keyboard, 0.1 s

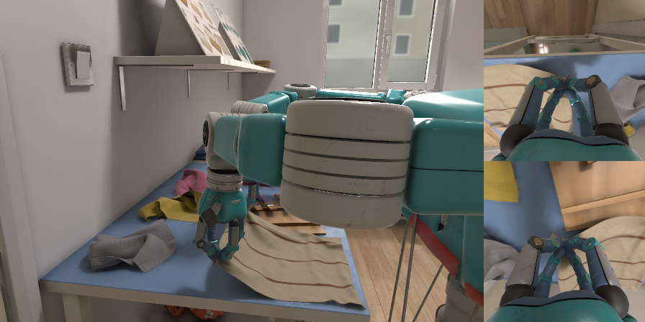R -3 300 736, -9 100 1, 57 6 -82, 4, tips 0 -10 120, 8 0 119, 0 7 119, -6 0 118. L -38 302 530, -7 100 1, -82 -6 -57, 4, tips 0 10 120, 7 0 118, 0 -8 119, -8 0 119. Base. Camera 371, 0 24 97, 100 0 0

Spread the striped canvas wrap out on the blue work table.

R> a11 f11 w2 l1 x4 L> a11 f11 w2 l1 x4
